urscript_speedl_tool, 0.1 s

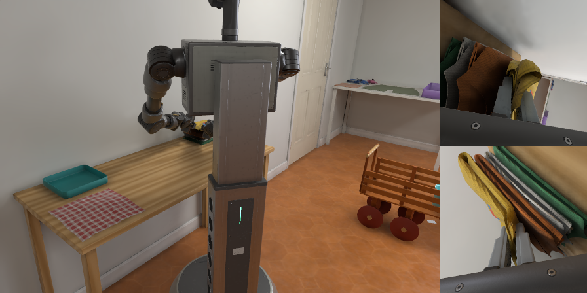R -67 609 1858, -17 33 93, -29 88 -37, 9. L -156 609 1928, 23 44 87, 28 -88 37, 8. Base. Camera 692, 1 36 93, 100 -3 0

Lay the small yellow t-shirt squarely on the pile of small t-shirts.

speedl(in_tool([-0.005, 0.005, -0.006, 0.01, 0.02, -0.06]), a=5) # right
rq_move(238) # right
speedl(in_tool([0.007, -0.006, -0.006, -0.04, -0.04, 0.01]), a=5) # left
rq_move(245) # left
set_base([0.000, 0.000, 0.00])
